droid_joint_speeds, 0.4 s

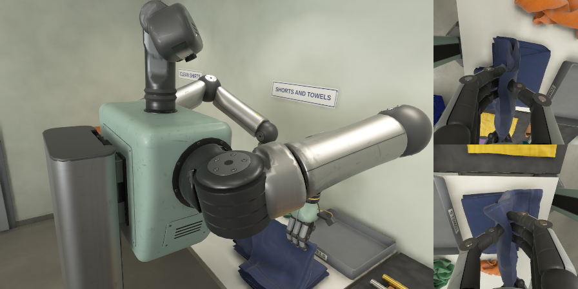R joints 107 17 -119 101 -64 14 -12, 493 -77 176, -6 -2 -100, -99 -8 6, 6, tips 0 -10 143, 23 10 145, 0 13 146, -23 10 145. L joints 108 23 -121 107 -63 12 -4, 479 110 177, -5 -1 -100, 100 7 -6, 6, tips 0 9 142, 23 -10 145, 0 -15 146, -23 -11 145. Torso joints 807. Base. Camera -177 -540 722, 55 78 -30, 83 -56 5

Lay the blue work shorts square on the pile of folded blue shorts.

[-0.08, -0.08, -0.06, -0.22, 0.05, 0.04, -0.11, 1.00, 0.000, 0.000, 0.000, 0.000, 0.000, 0.000, 0.000, 0.000, 0.000, 0.000, 0.000, 0.000, -0.09, -0.07, -0.05, -0.22, 0.03, 0.04, -0.14, 1.00, 0.000, 0.000, 0.000, 0.000, 0.000, 0.000, 0.000, 0.000, 0.000, 0.000, 0.000, 0.000, -0.001, 0.000, 0.000, 0.000]
